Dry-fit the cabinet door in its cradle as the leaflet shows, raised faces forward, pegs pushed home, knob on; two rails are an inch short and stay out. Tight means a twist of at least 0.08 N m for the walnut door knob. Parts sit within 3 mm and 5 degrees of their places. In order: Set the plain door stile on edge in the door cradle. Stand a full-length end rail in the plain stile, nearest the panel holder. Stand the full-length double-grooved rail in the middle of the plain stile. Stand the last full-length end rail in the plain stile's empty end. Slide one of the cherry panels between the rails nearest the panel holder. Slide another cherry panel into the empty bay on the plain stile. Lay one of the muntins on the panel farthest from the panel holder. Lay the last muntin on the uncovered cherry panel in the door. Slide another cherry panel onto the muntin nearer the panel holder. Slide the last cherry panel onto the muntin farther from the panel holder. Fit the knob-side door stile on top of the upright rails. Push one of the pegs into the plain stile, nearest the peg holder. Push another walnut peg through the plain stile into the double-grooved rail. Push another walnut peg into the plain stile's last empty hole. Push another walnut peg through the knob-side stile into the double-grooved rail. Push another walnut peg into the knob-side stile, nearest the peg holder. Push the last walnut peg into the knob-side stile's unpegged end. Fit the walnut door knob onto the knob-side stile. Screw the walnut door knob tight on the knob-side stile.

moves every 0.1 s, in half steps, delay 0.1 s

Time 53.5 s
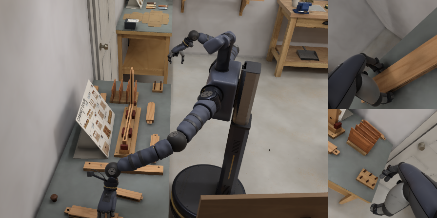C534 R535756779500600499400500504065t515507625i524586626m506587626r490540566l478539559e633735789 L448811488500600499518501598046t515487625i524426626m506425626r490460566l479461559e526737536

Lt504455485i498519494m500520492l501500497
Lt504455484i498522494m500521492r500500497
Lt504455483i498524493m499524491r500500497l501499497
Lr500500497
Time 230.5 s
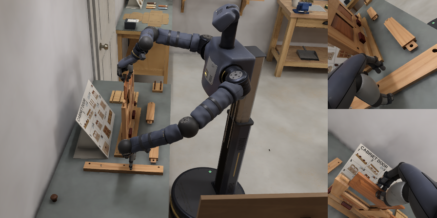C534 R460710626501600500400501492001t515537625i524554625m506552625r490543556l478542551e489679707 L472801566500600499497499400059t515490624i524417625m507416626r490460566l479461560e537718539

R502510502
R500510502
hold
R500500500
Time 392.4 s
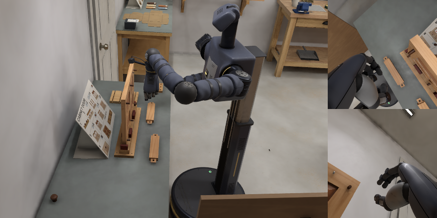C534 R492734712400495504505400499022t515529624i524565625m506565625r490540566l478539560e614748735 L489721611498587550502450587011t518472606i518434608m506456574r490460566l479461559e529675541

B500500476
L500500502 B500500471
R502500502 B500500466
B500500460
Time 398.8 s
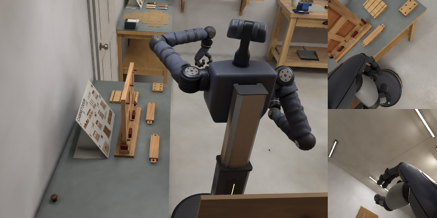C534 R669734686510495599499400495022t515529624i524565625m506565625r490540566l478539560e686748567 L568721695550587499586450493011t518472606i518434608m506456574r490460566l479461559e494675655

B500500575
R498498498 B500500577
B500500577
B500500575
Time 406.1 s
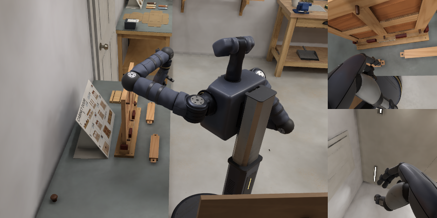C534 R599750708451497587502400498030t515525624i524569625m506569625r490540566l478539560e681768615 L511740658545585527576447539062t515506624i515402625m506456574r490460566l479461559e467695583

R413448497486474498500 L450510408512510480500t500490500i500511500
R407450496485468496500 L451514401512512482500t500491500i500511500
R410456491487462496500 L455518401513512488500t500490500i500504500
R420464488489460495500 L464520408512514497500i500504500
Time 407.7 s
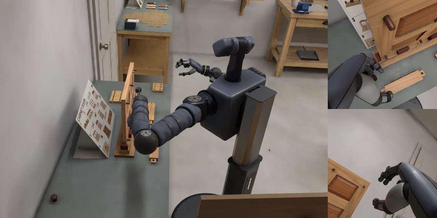C534 R530725687412547494453412499042t515519624i524575625m506575625r490540566l478539560e647764688 L480761588546581537589454491031t515485624i515421625m506456574r490460566l478461559e501702487

R407454451508466455500 L426528423506496515500
R405452452510472452500 L418524428504492514500e545494476
R405452452512478450500 L415520432502488512500e530502484
R410458455512488452500 L413518436501488510500e515502492
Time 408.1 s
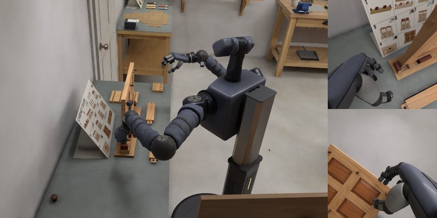C534 R510716676437575480428434479042t515519624i524575625m506575625r490540566l478539560e613744704 L463766571535584541593465492031t515485624i515421625m506456574r490460566l478461559e511700481

R416468460511496458500 L414518438499486510500e504504498
R434476470510500468500 L414518440497484510500e492500503
R449484480507504475500 L414520440493484509500e485502506
R447490482507508475500 L414520442491484507500e473506513
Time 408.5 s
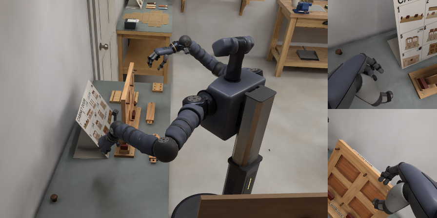C534 R495711668462591485413459472042t515519624i524575625m506575625r490540566l478539560e591725703 L443771557524587544596472503031t515485624i515421625m506456574r490460566l478461559e510701482

R433494480509510473500 L413520447491484507500e471506514
R410504477508518471500 L410524445489484507500e464508519
R398514477508526469500 L410526443485484506500
R403522480508530471500e419416430 L412528443483486506500e474502517
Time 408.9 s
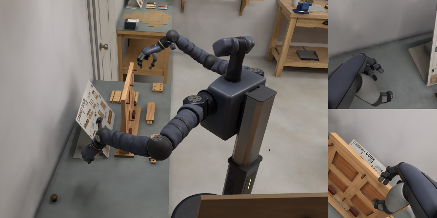C534 R479711664482598493404481481042t515519624i524575625m506575625r490540566l478539560e572709692 L423776544515591539596477516031t515485624i515421625m506456574r490460566l478461559e502703486

R413526485507530477500e437416429 L416532444481486506500e451508530
R435520494506526485500e454432437 L421536446479488507500
R455514498505518489500e467454446 L423538445477490509500
R478508499e482478470 L426544441475492509500
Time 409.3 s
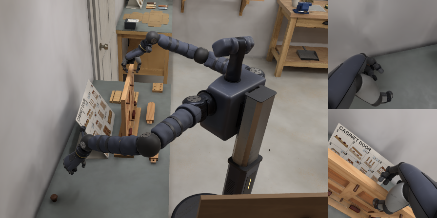C534 R463716662499600500400499500042t515519624i524575625m506575625r490540566l478539560e561694678 L405784531508596527595484528031t515485624i515421625m506456574r490460566l478461559e491705494

R492502499 L430548442473494507500
R500500502500502502500 L437548448475496507500
L444544453477498507500
L457534463481498506500
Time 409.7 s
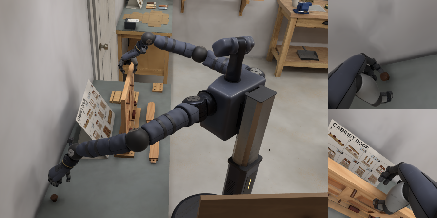C534 R461717662500600501400500503042t515519624i524575625m506575625r490540566l478539560e560693677 L390794517503600509594494533031t515485624i515421625m506456574r490460566l478461559e480709505

L471524475487498506500
L486512488492500503500
hold
L500500500
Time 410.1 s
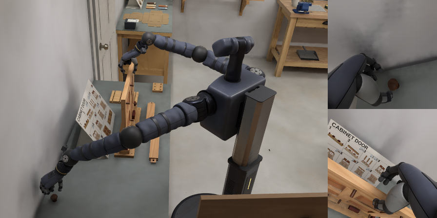C534 R461717662500600501400500503042t515519624i524575625m506575625r490540566l478539560e560693677 L384798512500600500594500534031t515485624i515421625m506456574r490460566l478461559e477711509

hold
R500500500
R498504500 L500504502
R500522500498498500500e503504508 L502526502
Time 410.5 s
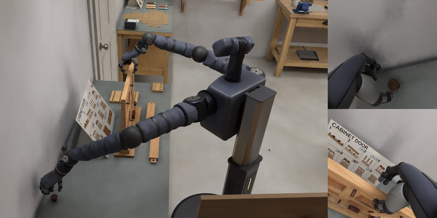C534 R461717662500600500400500503042t515519624i524575625m506575625r490540566l478539560e560694677 L384799512500600500594500534031t515485624i515421625m506456574r490460566l478461559e477711510

R500540500e508506513 L502546502
R500540502e508504513 L500548502
R500530502e505500509 L500536502
R500516500e505498505 L502518500
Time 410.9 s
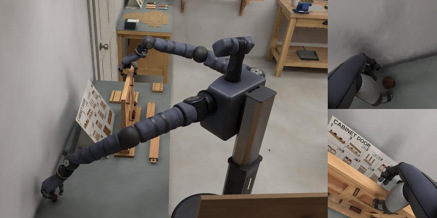C534 R461724662500600500400500502042t515519624i524575625m506575625r490540566l478539560e562694679 L384807513500600500594500534031t515485624i515421625m506456574r490460566l478461559e474715515

L502506498
hold
hold
Rt500505500i500496500m500496500 Lt500496500i500504500
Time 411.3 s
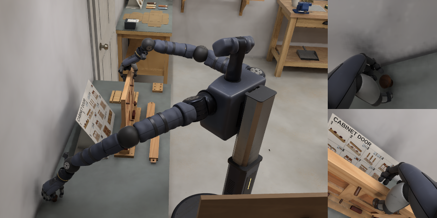C534 R461726662500600500400500502042t515519624i524575625m506575625r490540566l478539560e562694680 L384809512500600500594500534031t515485624i515421625m506456574r490460566l478461559e474716515

Rt500506500m500495500 Lt500495500i500505500
Ri500496500
Rt500505500i500496500m500495500 Lt500496500i500504500
Rt500504500i500496500m500495500 Lt500496500i500504500
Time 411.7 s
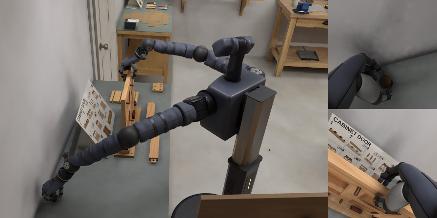C534 R461726662500600500400500502030t515525624i524570625m506570625r490540566l478539560e562694680 L384809512500600500594500534024t516480624i515426625m506456574r490460566l478461559e474716515

Rt500504500i500496500m500495500 Li500504500
Rt500504500i500496500m500495500 Lt499496500i499504500
Rt500504500i500496500m500495500 Lt499496500i499504500
Rt500499500i500496500m500495500 Lt500496500i500504500
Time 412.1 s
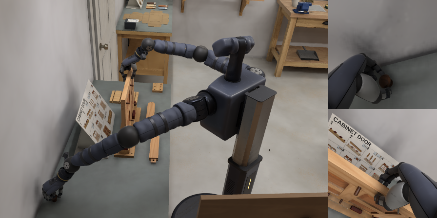C534 R461726662500600500400500502021t515529625i524565625m506564625r490540566l478539560e562694680 L384809512500600500594500534018t515476624i515430625m506456574r490460566l478461559e474716515

Ri500496500m500501500 Lt500499500i500502500
Ri500495500 Lt501495499i501506499m500500499r500500499
Ri500495500m500501500 Lt501490498i501510498m500500497r500500497l501500497
Rt500505499i499499499m500497499 Lt501489497i502511497
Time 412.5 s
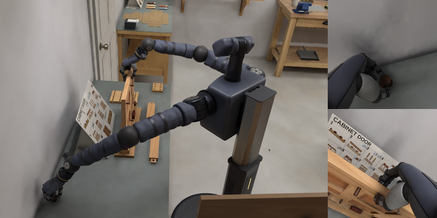C534 R461726662500600500400500502022t515526625i524561626m506564625r490540566l478539560e562694680 L384809512500600500594500534016t515475624i515432626m506457573r490460565l479461559e474716515

Rt500510498i499499499m500494499r500500498l501501498 Lt501487497i502512497m500500497r500500497
Rt501515496i499497498m500493497r500500497 Lm500500497r500500497l500500498
Rt501512497i499494498m500494498l501500497 Li501512497m500500497l500500498
Rr500500497l501500497 Lm500500497r500500497l500499498
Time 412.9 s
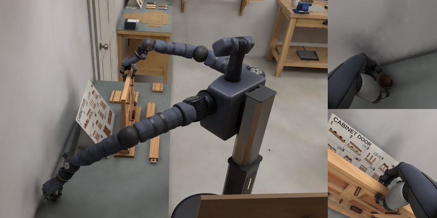C534 R461726662500600500400500502018t515529624i524562625m507562625r490540563l479540558e562694680 L384809512500600500594500534015t515475624i516433625m506456569r491460561l479460555e474716515

Rr500500497
Rr500500497l500500498 Lm500500497r500500497l500499498
Rr500500497l500500498
Lm500500497r499499498l500499498
Rm499494498r500501497l500501498
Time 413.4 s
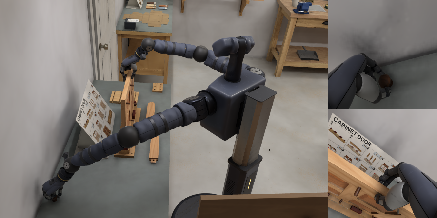C534 R461726662500600500400500502018t515529624i524562625m507562625r490540559l479540554e562694680 L384809512500600500594500534015t515475624i515433625m507456565r490459558l478459552e474716515

hold
Lm500499498r500499499l500499499e505508493
Rr499501499l500501498
Le505508493
Lr500499499
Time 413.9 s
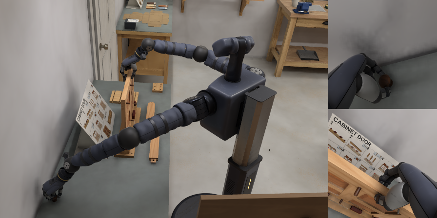C534 R461726661500600500400500502018t515529624i524562625m506562625r490541557l478541552e562694680 L384809512500600500594500534016t515475624i515433625m507455563r490459557l478458551e475717514

Rr500502499 Le509510491
hold
Le507510493
hold
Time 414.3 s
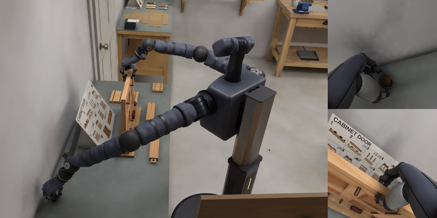C534 R461726661500600500400500502018t515529624i524562625m506562625r490543556l478541551e562694680 L384809512500600500594500534016t515475624i515433625m507455563r490458556l478458551e476719513

Le509512493
L500498502
Le507516493
hold
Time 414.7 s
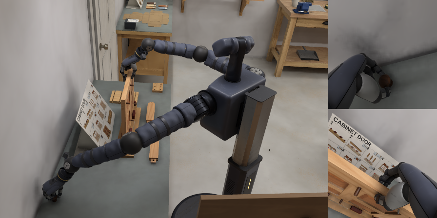C534 R461726661500600500400500502018t515529624i524562625m506562625r490543556l478541551e562694680 L384809512500600500594500534016t515475624i515433625m507455563r490458556l478458551e478722511

Le507514495
Le507516495
Le507518495
Le507518495
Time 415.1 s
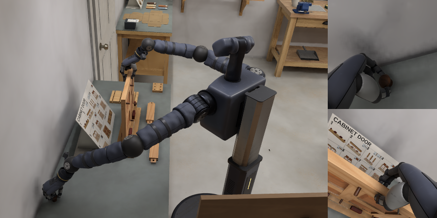C534 R461726661500600500400500502018t515529624i524562625m506562625r490543556l478541551e562694680 L384809512500600500594500534016t515475624i515433625m507455563r490458556l478458551e479725510

L500500502e510520497
Le510522497
Le510526499
Le512528498
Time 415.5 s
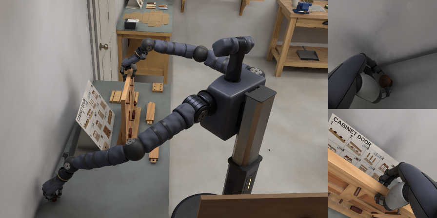C534 R461726662500600500400500502018t515529624i524562625m506562625r490543556l478541551e562694680 L384809513500600500594500534016t515475624i515433625m507455563r490458556l478458551e481730510

Le512530500
Le513534504
Le511530507
hold
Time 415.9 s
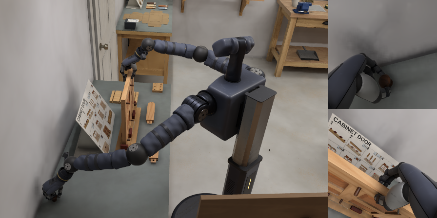C534 R461726662500600500400500502018t515529624i524562625m506562625r490543556l478541551e562694680 L384809513500600500594500534016t515475624i515433625m507455563r490458556l478458551e484737510

hold
L500498500
hold
hold
L506478501498500500500
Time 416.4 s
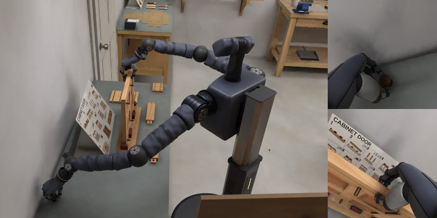C534 R461726662500600500400500502018t515529624i524562625m506562625r490543556l478541551e562694680 L384809512500600500594500534016t515475624i515433625m507455563r490458556l478458551e484737510

L515462504496502501500e512476468
L534466512492506501500e525478457
L551478518488510503500e534478449
L570482527482514504500e548492448
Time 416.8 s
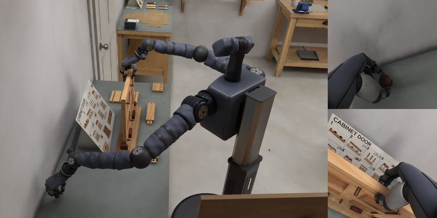C534 R461726662500600500400500502018t515529624i524562625m506562625r490543556l478541551e562694680 L391802514498600494595503530016t515475624i515433625m507455563r490458556l478458551e489732501

L589478533476516503500e560512450
Rt500511497i500495499m500493497 L599474534474518505500e567516453
L599472536474518505500e563510460
L598472540477518507500e556508467
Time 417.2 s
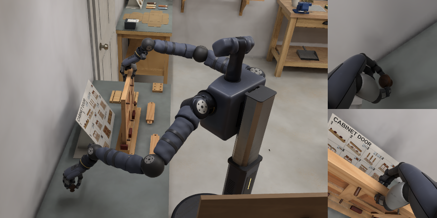C534 R461726662500600500400500502018t515529624i524562625m506562625r490543556l478541551e562694680 L411797522492597476598512515016t515475624i515433625m507455563r490458556l478458551e504734491

L597472546477520509500e553514475
L595474550479520511500e557530485
L591472553481518512500e555536491
L590470557482520516500e552538497
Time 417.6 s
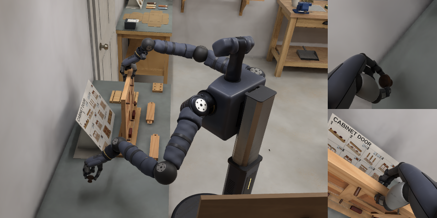C534 R461726662500600500400500502018t515529624i524562625m506561625r490543556l478541551e562694680 L431790532479591463598522498016t515475624i515433625m507455563r490458556l478458551e516739487

L588470561482520518500e540528499
L583470566484520520500e522516501
L579472569487520524500e508512503
L576472573487522528500e497516508
